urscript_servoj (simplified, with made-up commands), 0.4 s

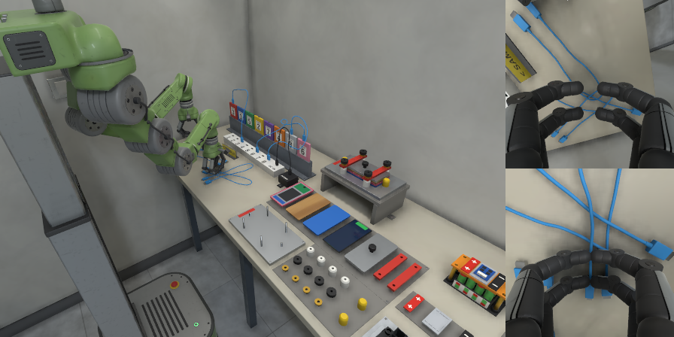R joints -41 34 -11 76 138 122 -28, 456 133 804, 0 0 -100, -89 -45 0, 0, tips 19 -5 131, 18 8 132, -18 8 131, -18 -8 132. L joints 19 -18 63 69 117 151 75, 448 324 912, 0 0 -100, -92 39 0, 15, tips 18 16 130, 18 -15 131, -18 -15 130, -18 15 131. Torso joints 740. Base. Camera -25 -951 1557, 45 71 -54, 83 -56 -5
right: servoj([-0.7223, 0.5902, -0.1941, 1.3275, 2.3999, 2.1377, -0.4839])
right: rq_move(255)
right: set_thumb([0.019, -0.005, 0.131])
right: set_index([0.018, 0.008, 0.132])
right: set_middle([-0.018, 0.008, 0.131])
right: set_ring([-0.018, -0.008, 0.132])
left: servoj([0.3327, -0.3114, 1.0964, 1.2077, 2.0499, 2.6385, 1.3122])
left: rq_move(225)
left: set_thumb([0.018, 0.016, 0.130])
left: set_index([0.018, -0.015, 0.131])
left: set_middle([-0.018, -0.015, 0.130])
left: set_ring([-0.018, 0.015, 0.131])
set_torso([0.740])
set_base([0.000, 0.000, 0.0000])

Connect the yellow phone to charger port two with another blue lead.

right: servoj([-0.7207, 0.5685, -0.1037, 1.4505, 2.1759, 2.4701, -0.7088])
right: set_thumb([0.019, -0.001, 0.128])
right: set_index([0.018, -0.001, 0.127])
right: set_middle([-0.018, -0.001, 0.127])
right: set_ring([-0.018, 0.001, 0.127])
left: servoj([0.3325, -0.3125, 1.0968, 1.2086, 2.0497, 2.6387, 1.3122])
left: rq_move(224)
left: set_index([0.018, -0.016, 0.131])
left: set_ring([-0.018, 0.016, 0.131])
set_base([0.000, 0.000, -0.0002])
